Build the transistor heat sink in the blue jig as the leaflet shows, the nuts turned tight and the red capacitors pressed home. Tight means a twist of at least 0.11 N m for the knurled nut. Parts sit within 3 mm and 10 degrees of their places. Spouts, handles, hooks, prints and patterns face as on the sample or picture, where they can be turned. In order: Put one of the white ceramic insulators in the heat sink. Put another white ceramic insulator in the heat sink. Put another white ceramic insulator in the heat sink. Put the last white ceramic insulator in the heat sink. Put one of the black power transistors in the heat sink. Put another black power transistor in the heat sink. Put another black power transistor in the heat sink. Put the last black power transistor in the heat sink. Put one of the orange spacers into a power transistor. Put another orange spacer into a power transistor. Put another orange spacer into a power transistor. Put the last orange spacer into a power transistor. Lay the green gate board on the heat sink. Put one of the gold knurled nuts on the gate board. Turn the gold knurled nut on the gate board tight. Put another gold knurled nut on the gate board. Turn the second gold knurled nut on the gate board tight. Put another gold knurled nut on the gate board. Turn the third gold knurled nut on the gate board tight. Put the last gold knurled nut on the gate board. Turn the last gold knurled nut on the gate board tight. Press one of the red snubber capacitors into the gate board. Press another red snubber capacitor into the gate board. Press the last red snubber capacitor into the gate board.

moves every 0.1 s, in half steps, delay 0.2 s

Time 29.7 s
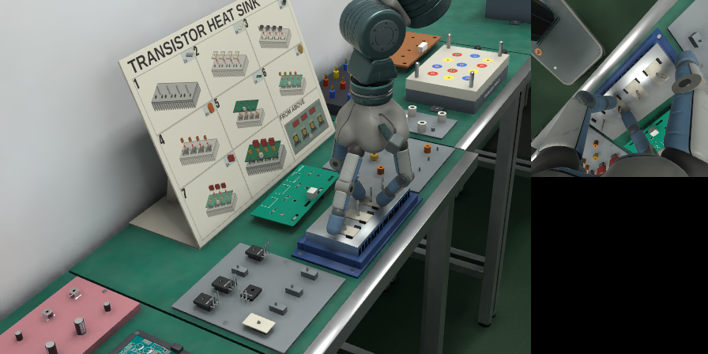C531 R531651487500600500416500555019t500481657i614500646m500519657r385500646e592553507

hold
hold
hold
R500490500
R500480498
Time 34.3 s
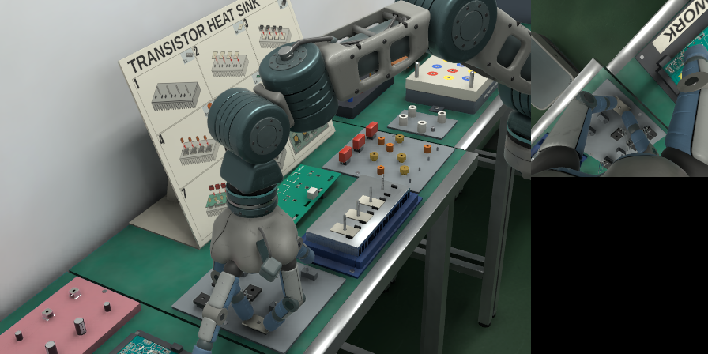C531 R488656428497600496416500554018t500482657i622500640m500519658r378500640e550576468

R500492500t500502499i496500503m500496498r502500502
R503480504t500503499i495500504r502500502
R510464515i495500504r503500503
R523452531498500500500i495500503r505500504
R538450553i496500503
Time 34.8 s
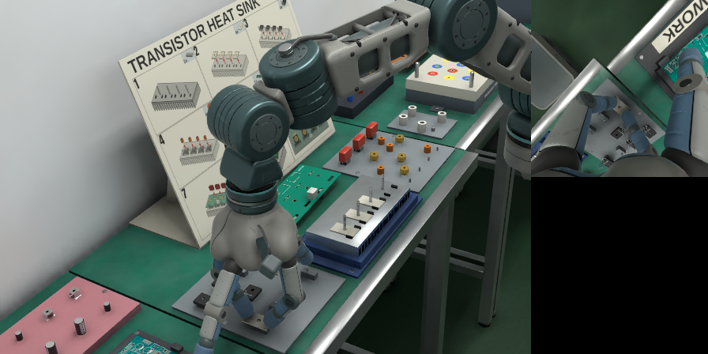C531 R488654429497600496416500554018t500481657i617500644m500519658r382500643e550576469

R551454573498500500500
R561462584
R566470589498500500500r502500501
R566478591
R566482591
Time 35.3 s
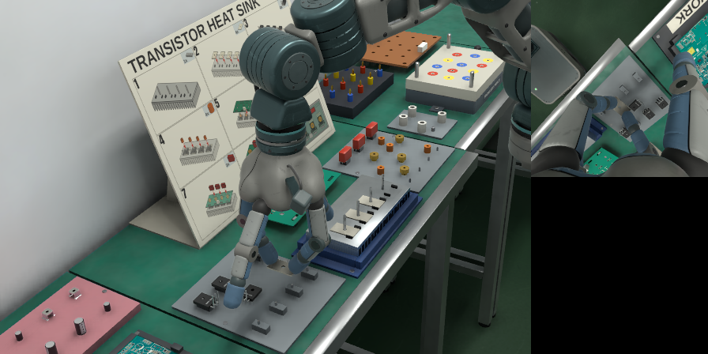C531 R499643443496600494416500554018t500482658i612500648m500519658r387500647e563564482

R566484591500500500500
R566486591498500500500
R566490593
R566494591
R566498591500500498500
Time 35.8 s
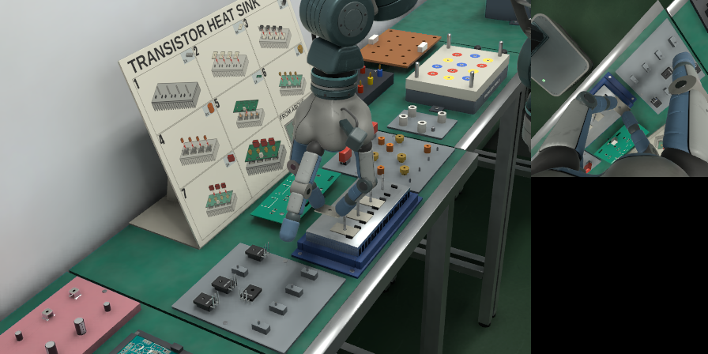C531 R516638467495600493416499554018t500482658i612500648m500519658r389500648e583554500

R566502589498500500500
R559510582
R548516568
R530520542
R515520520
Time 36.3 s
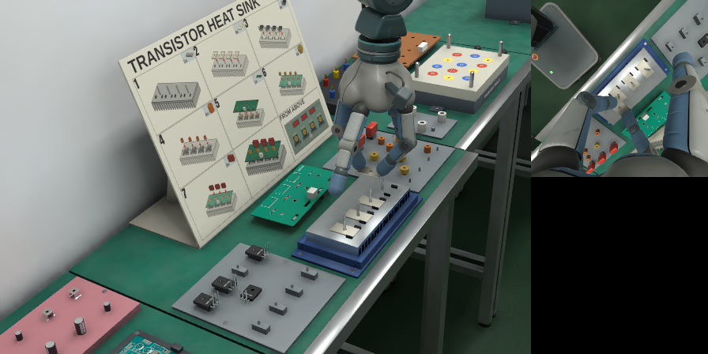C531 R533638490494599491416500554018t500482658i612500648m500519658r389500648e602550513

hold
R500504502
R500500500
hold
hold
R500504498
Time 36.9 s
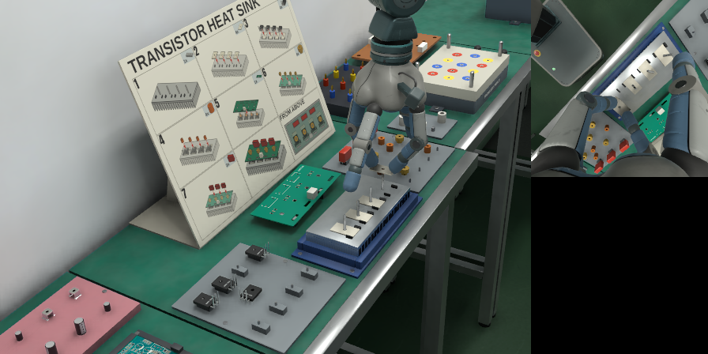C531 R537642496495599492416500554018t500482658i612500648m500519658r389500648e606550515

R498508498498498500500
R498510498500496500500
R500510500500498500500
R502510500
R500512500
R500518500
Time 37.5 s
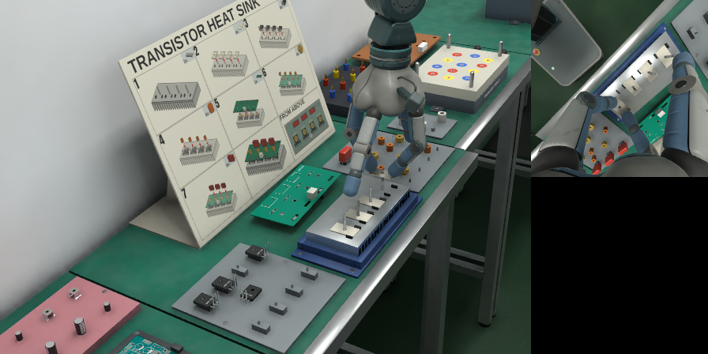C531 R537644496495599491415500553018t500482658i612500648m500519658r389500648e605550515

R500522500e494510503
R500520500
R502516502
R500514500
R500510500
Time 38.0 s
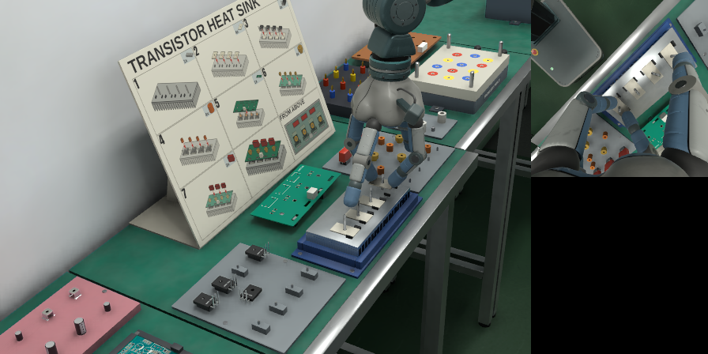C531 R537648496495599491415500553018t500482658i612500648m500519658r389500648e603551515

hold
R500502500
hold
hold
hold
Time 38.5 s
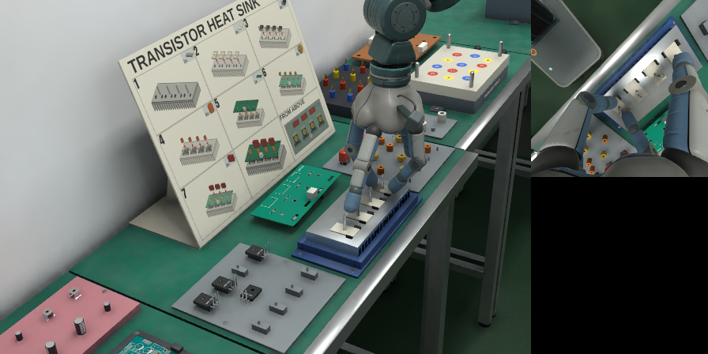C531 R537651496495599491415500553018t500482658i612500648m500519658r389500648e602552515

Rt500501499i503500498m500497498r497500498
Rt500498499i508500494m500501499r491500494
Rt500496500i511500491m500503500r490500492
Ri509500492m500504500r491500492
Rm500503501
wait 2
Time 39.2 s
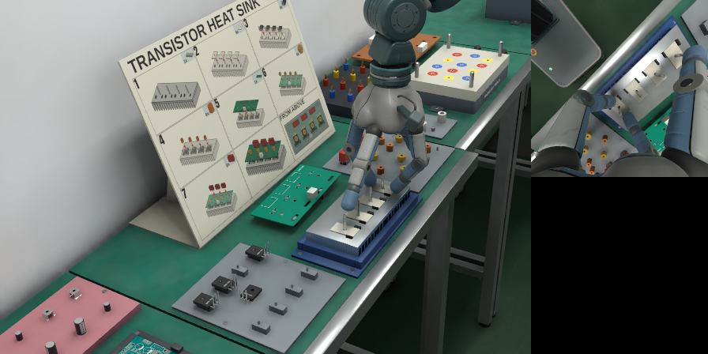C531 R537651496495599491415500553025t500478657i622500639m500522657r378500640e602552515

R500490500
R498480500
R491468495
R480464487502500500500t500494500m500505500
R451466469504500499500t500493500m500507500
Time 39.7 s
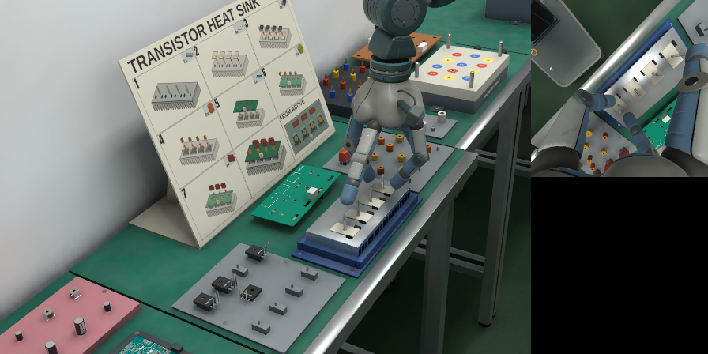C531 R537648496495599491415500553026t500478657i624500638m500523658r376500638e603551515

R427474454504500499500t500494500
R411486442506500497500
R406494439506502499500
R404502439506502499500
R404508439506500499500
